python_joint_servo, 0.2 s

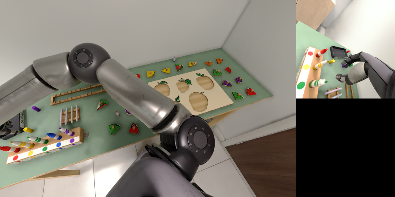R joints 114 -3 70 78 -102 -58 68, 542 186 171, 10 -4 -99, 93 36 8, 29, tips 13 19 104, 20 60 105, 5 60 105, -8 34 55. Torso joints 682. Base. Head -48 58. Camera 96 -51 580, 35 -39 -85, -75 -66 0
arm.servo_j([1.988, -0.047, 1.214, 1.360, -1.789, -1.006, 1.178])
arm.gripper.move(0.029)
arm.move_thumb(0.013, 0.019, 0.104)
arm.move_index(0.020, 0.060, 0.105)
arm.move_middle(0.005, 0.060, 0.105)
arm.move_ring(-0.008, 0.034, 0.055)
torso.move(0.682)
base.move(0.000, 0.000, 0.000)
head.move(-0.846, 1.018)

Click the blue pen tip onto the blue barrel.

arm.servo_j([2.068, 0.121, 1.196, 1.514, -1.783, -1.090, 1.276])
head.move(-0.844, 1.017)
